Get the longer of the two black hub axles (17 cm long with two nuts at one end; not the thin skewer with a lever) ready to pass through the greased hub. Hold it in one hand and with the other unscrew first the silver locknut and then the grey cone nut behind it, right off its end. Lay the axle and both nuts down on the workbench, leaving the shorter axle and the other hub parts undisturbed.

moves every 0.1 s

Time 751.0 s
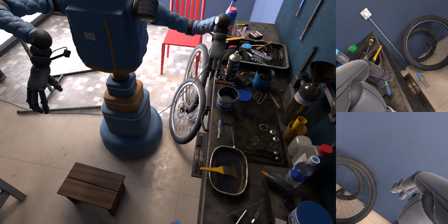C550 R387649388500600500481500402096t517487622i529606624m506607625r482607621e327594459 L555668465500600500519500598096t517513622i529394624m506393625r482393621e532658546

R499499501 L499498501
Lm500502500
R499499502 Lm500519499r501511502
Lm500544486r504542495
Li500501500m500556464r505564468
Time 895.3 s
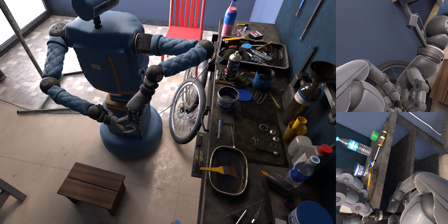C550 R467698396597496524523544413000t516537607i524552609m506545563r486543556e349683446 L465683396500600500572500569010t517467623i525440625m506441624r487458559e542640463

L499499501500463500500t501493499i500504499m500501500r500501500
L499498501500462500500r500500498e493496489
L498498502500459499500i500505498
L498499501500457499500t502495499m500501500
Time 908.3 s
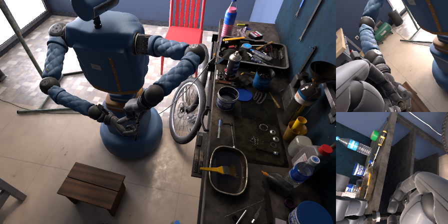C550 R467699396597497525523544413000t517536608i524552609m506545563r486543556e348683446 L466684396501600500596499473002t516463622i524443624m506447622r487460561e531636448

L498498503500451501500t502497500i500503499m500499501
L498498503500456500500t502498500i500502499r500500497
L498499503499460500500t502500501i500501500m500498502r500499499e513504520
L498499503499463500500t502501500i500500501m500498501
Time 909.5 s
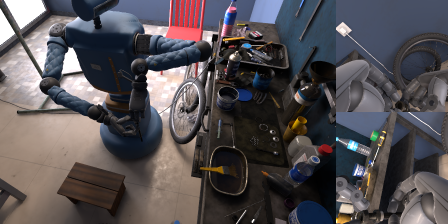C550 R466699395597496524523544413000t516537607i524552609m506545563r486543556e348683446 L465684396499600501505499600009t516468623i525442624m506443624r487459564e536636455

L498498501499450499500t502494499i500502500m500502500r500499498e462472466
L498498500499448499500r500500497
L498499500500446499500i500503499e454480467
L499500500500446499500t501498500r500500497e451478473
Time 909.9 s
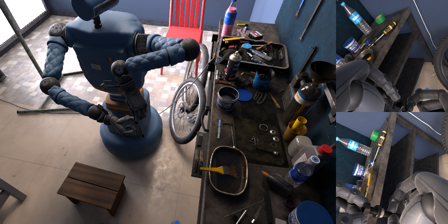C550 R466699396597496524523544413000t517537607i524552609m506545563r486543556e348684446 L465683396499600500434499575007t517465623i525440625m506445624r487459562e520625441

L499499501500446498500t501500500m500499500e454475481
L499497501500446499500t501501500i500503499r500499500e458482484
Rt505514495i499480481 L499498501500450499500r500500502e463485489
L500499501500469499500
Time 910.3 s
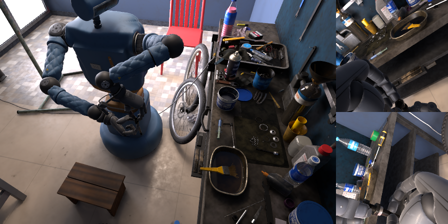C550 R467698396597496524523544413000t519536607i524553609m506545563r486543556e349683446 L465683395499600500400499502008t517467623i525441625m506444624r487459561e502616435

Li500502500r500500502
L499498501500499499500t501498500
hold
L499499501500500500500
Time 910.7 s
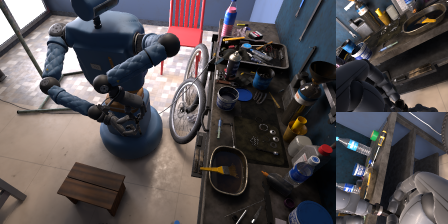C550 R467699396597496524523544413000t519536607i524552609m506545563r486543556e349683446 L465683395501600500401501484008t517467623i525441625m506444624r487459563e500616434

Lt501500500
Li500502499
Lt500501500i500501500
Li500499500
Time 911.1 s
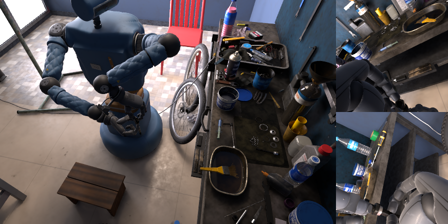C550 R467699396597496524523544413000t519536607i524552609m506545563r486543556e348683446 L465683395500600500401500484009t517467623i525441625m506444624r487459563e501616434

Lt500501500i500498500m500498500
L499498501500504501500t500502500i500498500m500497500
L499498502500523501500t500503500i500498500m500496500e508497506
L499498502499543500500t500506500i501493500m500492500
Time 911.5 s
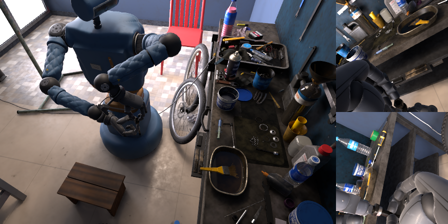C550 R467699396597496524523544413000t519536607i524552609m506545563r486543556e349683445 L465683395499600500400499491012t517469623i525438625m506442624r487459563e503615436

L499498502499552500500t500504500i501493499m500492500r500501502
L498498502500554500500m500494501r500501503e535505519
L499499502500554499500e542517520
L499499503500554500500r500500502e548533521
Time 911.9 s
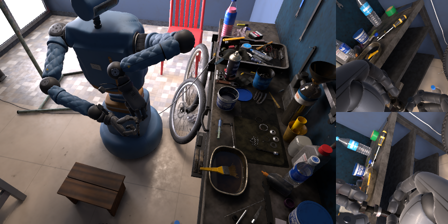C550 R467699396597497524523544413000t519536607i524552609m506545563r486543556e349683446 L465683395499600500424500565024t517473623i526430625m506434624r487460565e519619444

L500499502500553500500i500502500e547542523
L500498502499552500500
L500498502499548500500i500502500
L500498502499545500500
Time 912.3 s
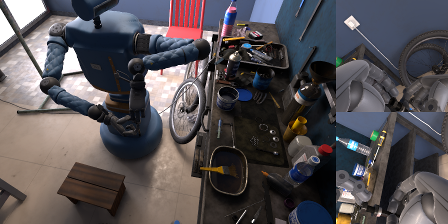C550 R467699396597497524523544413000t519536607i524552609m506545563r486543556e348683446 L465683396499600500493500600024t517473623i525432624m506433625r487460566e537635456

L500498502500543500500i500501500
R499498502 L500499502500541500500
L500499501499539500500
L500498501499538499500e500502500
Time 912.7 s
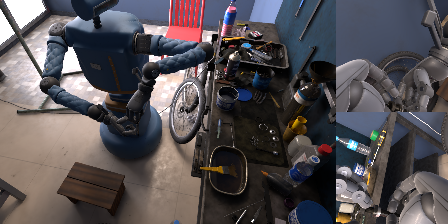C550 R467699396597497524523544413000t519536607i524552609m506545563r486543556e349683446 L465683396499600500555500584024t517473623i525433624m506433625r487460566e542643462

L500498501500539499500
L500498501500539500500e494505485
Rt503515495 L500499502499542500500e491510479
Re500501500 L500500502499545499500e484510473
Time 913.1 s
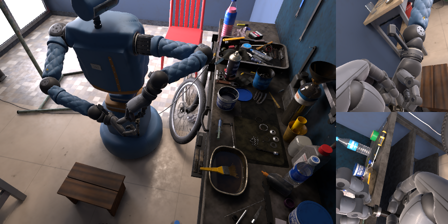C550 R467699396597497524523544413000t519536608i524552609m506545563r486543556e348683445 L466683396500600500595500531024t517473623i525433624m506433625r487460566e540645458

L499499501500549499500
L499498501500552500500
L499498501499554500500
L500499501499554499500e463494464
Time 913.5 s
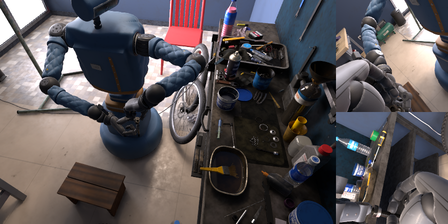C550 R467699395597497524523544413000t518536608i524552609m506545563r486543556e348683445 L466683396499600500589501455024t517473623i525433624m506433625r487460566e529646443

L500499500500554499500e460490467
L499498500500555499500
L499499501499551499500e464492477
L499499501499543499500e470479486
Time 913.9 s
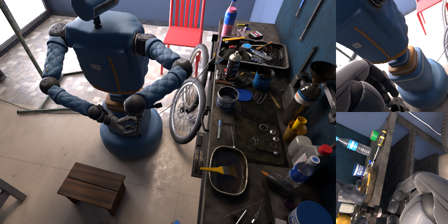C550 R467699395597497524523544413000t518536608i524552609m506545563r486543556e348683446 L466683395499600500537501407024t517473623i525433624m506433625r487460566e514643431

L500498501499539499500e472467492
L500498501499542499500e469462496
L499498501499548499500e471465499
L499498501499538499500e480478500
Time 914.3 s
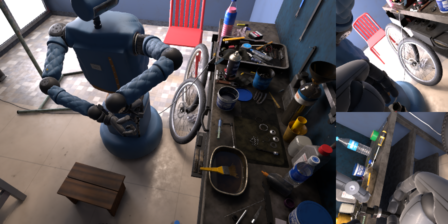C550 R467699396597497524523544413000t518536608i524552609m506545563r486543556e348683445 L466683395499600500474500404024t517473623i525433624m506433625r487460566e502627429

L499498501500518500500
hold
hold
Lm500501500
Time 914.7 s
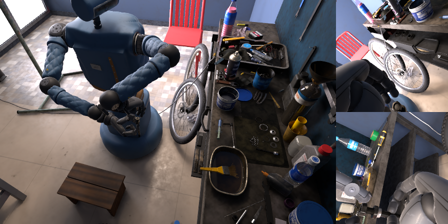C550 R467699395597497524523544413000t518536608i524552609m506545563r486543556e349683445 L466683395500600500450500414024t517473623i525433624m506433625r487460566e501625430

L499498502499499499500t500496500i500504500m500505500
L499498501m500505500
Li500504500m500506500
L499499502500496500500t500497500i500505500
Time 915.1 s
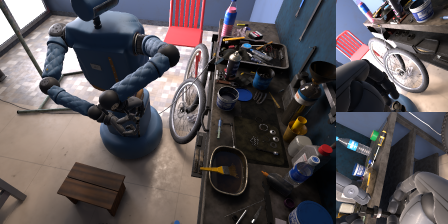C550 R467699396597497524523544413000t518536608i524552609m506545563r486543556e348683445 L466683395500600500451500413015t517470623i525437624m506439625r487460566e500625430

L499499502500477500500t500497500
L500498502500456500500t500498500i500501500m500502499e510506502
L501498502500447500500t501492498i500503499m500505498r500500498
L500498502499446501500t501487496i500506498m500507497r500500497
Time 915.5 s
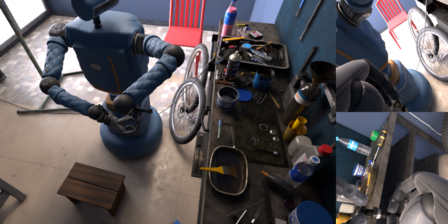C550 R467699396597497524523544413000t518536608i524552609m506545563r486543556e349683446 L466683395501600499514499401009t517467623i525439624m506443624r487460566e506627431

L500499502499446501500i500505498e534517512
L499498503500446500500t501490497i499506498r500500497e538520517
L500498503500446500500t502493498m500501500r500500497
L499498503500446501500t502494499
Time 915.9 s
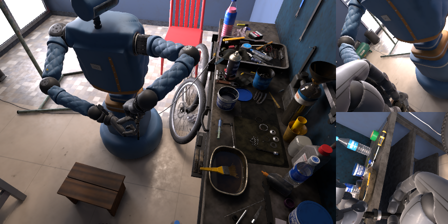C550 R467699395597497524523544413000t517536608i524552609m506545563r486543556e348683445 L466683395501600500583499444005t516464622i525439624m506447622r487460562e523633440

L499498503499446501500t502495499m500500501r500500497
L499498503499447501500t502496499i500504499m500499501e531506534
L498498502499452501500t502497499r500499497
L498499502499456500500t502499500i500503500m500498501
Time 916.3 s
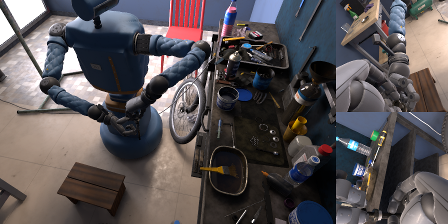C550 R467699396597497524523544413000t516536608i524552609m506545563r486543556e348683446 L466683396501600500600500509006t516465623i525439624m506446623r487459559e537636455

L498499502500459500500t502500500i500502500m500498501r500499500
L498498502500462501500t501500501m500498501r500500502
L498499502500464501500t501500500r500500503e507507509
L498499502500464500500t501500500i500501499m500498500r500501503e504508503
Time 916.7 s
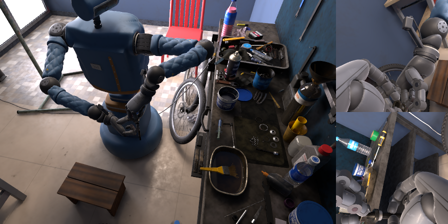C550 R467699396597497524523544413000t516536608i524552609m506545563r486543556e348683446 L465683396500600500578500563009t517467624i525440625m506444624r487459560e542639462

L498499502500463500500r500501503
L499499501500462500500r500500503e496500492
L499498501499461500500t500498500r500500502
L498498501500459500500t500495499i500502500m500502500
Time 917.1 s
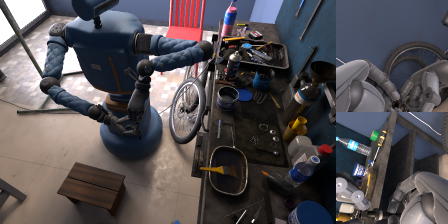C550 R467699396597497524523544413000t516536608i524552609m506545563r486543556e348683446 L465683396500600500523500597010t517468624i525439624m506443624r487459564e540639460

L498498501500456500500t500494499i500503500r500500498
L498499500500453500500r500500497
L499499500500450500500t501497499
L499499500500447500500t501498499i500502499
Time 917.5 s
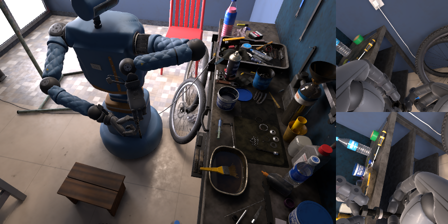C550 R467699396597496524523544413000t516536608i524552609m506545563r486543556e348683446 L465683396499600499452500588008t516467623i525440625m506444624r487459561e529630448

L499499501500445500500r500500501e454480467
L499499501501445499500t502499500m500499500e454476474
L499498501501446499500i500501500r500500502e452475480
L500498501500445500500t501499500r500500502e456479485
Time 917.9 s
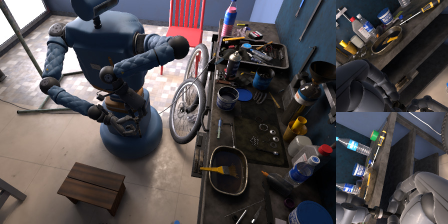C550 R467699396597496524523544413000t517536608i524552609m506545563r486543556e348683446 L465683395500600499403500524010t517468624i525439625m506444624r487459562e510620437

L500498501500448500500e462484489
L500498501500466500500r500500502
L499498501
Lt500499500
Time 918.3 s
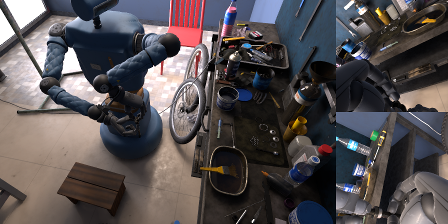C550 R467699396597497524523544413000t517536608i524552609m506545563r486543556e349683446 L465683395500600499401500484010t517467624i525439625m506443624r487459564e501616435

L499498501500500500500
hold
hold
Lt500499500i500501500
L499499501501500500500t500501500i500499500
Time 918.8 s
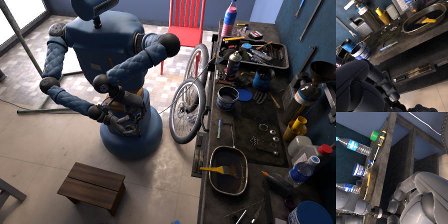C550 R467699395597497524523544413000t517536608i524552609m506545563r486543556e349683446 L465683395500600499401500484010t517468624i525439625m506443624r487459565e501616434

Lm500498500
L499499502500503500500t500503500i500498500m500497500
L499498502500521500500t500503500i500497500m500497500e506497505
L499498502500542500500t500506500i501494500m500494500
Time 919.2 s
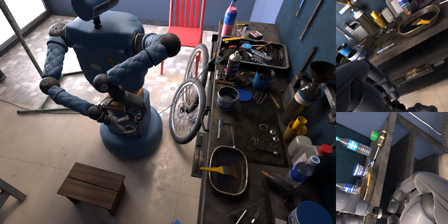C550 R467699395597497524523544413000t517536608i524552609m506545563r486543556e349683446 L465683395500600500400500497015t517470624i525437625m506441624r487459565e502615435

L499498502500552500500t500504500m500493501r500500501
L499498502500554500500i500497500r500500502e536505519
L499499502500554500500
L499498503500554500500m500498500e547528522
